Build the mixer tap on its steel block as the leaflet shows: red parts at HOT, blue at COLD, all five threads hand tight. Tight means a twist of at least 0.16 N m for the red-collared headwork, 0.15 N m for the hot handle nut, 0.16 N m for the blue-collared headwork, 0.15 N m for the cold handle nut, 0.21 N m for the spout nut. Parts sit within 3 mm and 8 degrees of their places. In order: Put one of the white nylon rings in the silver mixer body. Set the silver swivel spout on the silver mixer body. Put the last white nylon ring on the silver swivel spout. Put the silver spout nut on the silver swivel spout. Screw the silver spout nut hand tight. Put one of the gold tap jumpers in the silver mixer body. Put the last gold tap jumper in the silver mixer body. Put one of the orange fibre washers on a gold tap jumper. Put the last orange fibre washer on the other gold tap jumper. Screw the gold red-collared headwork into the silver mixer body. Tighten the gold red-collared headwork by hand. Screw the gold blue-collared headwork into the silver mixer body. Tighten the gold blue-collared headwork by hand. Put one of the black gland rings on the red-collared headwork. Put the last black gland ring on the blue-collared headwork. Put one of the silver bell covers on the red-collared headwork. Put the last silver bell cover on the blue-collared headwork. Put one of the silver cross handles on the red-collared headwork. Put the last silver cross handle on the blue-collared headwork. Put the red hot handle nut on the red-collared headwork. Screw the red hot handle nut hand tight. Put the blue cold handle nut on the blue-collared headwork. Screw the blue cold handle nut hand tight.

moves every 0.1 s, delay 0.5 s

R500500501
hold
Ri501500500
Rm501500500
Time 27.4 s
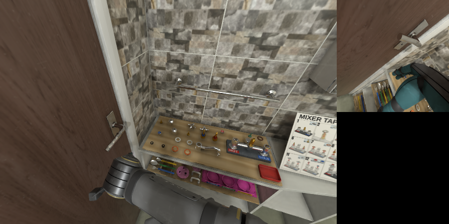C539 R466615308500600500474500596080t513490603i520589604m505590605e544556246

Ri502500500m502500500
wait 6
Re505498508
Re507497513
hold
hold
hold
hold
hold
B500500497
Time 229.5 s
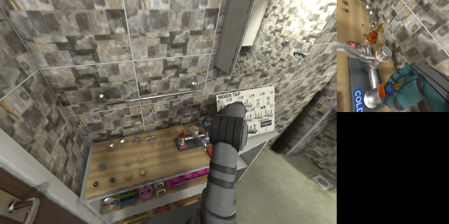C539 R560640385500600500424500565021t511523604i520557605m505557605e541565310

R500500501500495500500
Rt515526490m499488495
hold
hold
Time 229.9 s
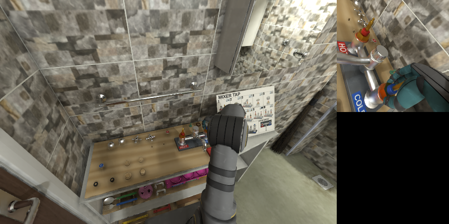C539 R559640385500600500441500581020t507523604i521556605m506557605e538561307

hold
R500499500t508515496i498493498m499494498
Rt501501500i500499500m500499500
R500498500t500499500i500501500m500501500
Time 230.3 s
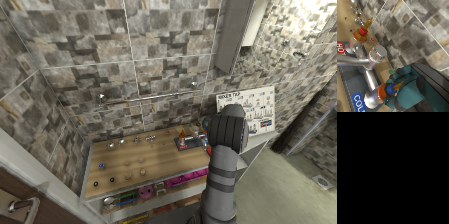C539 R560640385500600500436500577021t509523604i522556605m506557605e539562307

R500498500t500499500i500501500m501501500
R500497500t501499500i500502500m500502500
R500496500t501498500i500503500m500503500
R500492500t503493500i499507500m500506500
R500486500t504493500i499505500m500505500
R500474500t503496500i499503500m500502500
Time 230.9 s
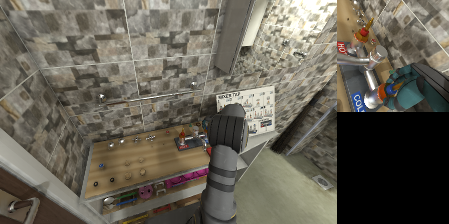C539 R560639385500600500436500577025t508520604i522558605m506559605e539562307

R499463500500499500500i499500500
R493453497500497500500t501501500i499500500
R484449492500493500500
R469458484500490500500
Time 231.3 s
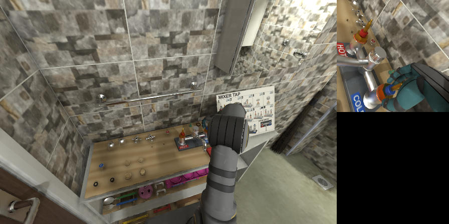C539 R559636385500600500436500577037t511514604i521564605m506564605e539561307

R454472476500488501500
R443488471500487501500
R439500468500486501500
R438508468500486500500
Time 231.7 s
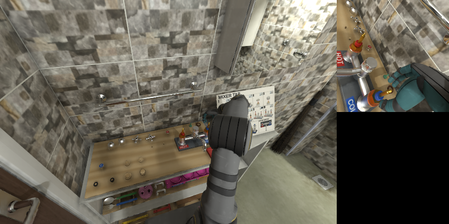C539 R558624384500600500434500575036t512515604i520564605m506564605e537558302

R438513468500486501500
R439516468500486501500
R439517468499486501500
R439518468499486501500
